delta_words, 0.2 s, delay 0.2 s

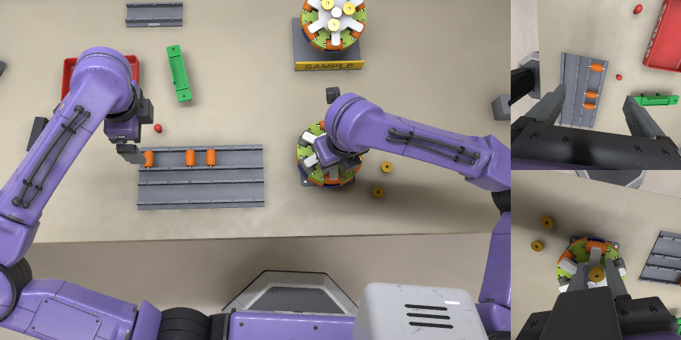R 157 865 274, 0 100 0, -93 0 -37, 32. L -219 788 307, 0 100 0, -3 0 100, 94. Base. Camera 963, 0 96 29, 100 0 0

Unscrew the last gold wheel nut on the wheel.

R left 9 away 1 cw 58 L right 0 B500500500
